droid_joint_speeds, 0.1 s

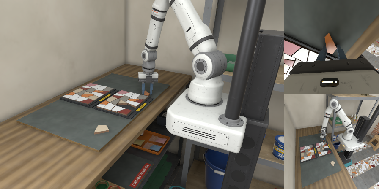R joints 24 36 130 1 14 30, 419 -163 31, 1 0 -100, -82 -58 -1, 34. Torso joints 591. Base. Camera -115 985 573, 41 -82 -40, -89 -46 4

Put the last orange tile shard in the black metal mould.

[0.00, -0.11, 0.03, -0.01, 0.08, 0.01, 0.74, 0.000, 0.000, 0.000, 0.00]
